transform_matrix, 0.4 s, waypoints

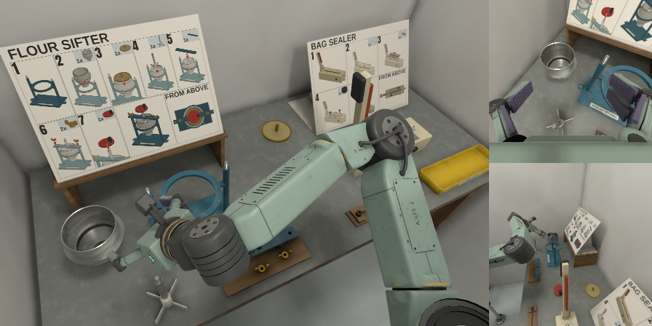R 684 246 207, 73 22 -64, 29 -96 0, 120. Base. Camera 343 288 756, 50 -42 -76, -60 -80 4
matrix: 0.616 0.290 0.733 0.684 0.189 -0.957 0.220 0.246 0.765 0.003 -0.644 0.207; gripper: 0.120
base: 0.000 0.000 0.000

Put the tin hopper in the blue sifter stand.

matrix: 0.555 0.250 0.793 0.783 0.144 -0.968 0.205 0.322 0.819 0.000 -0.574 0.127
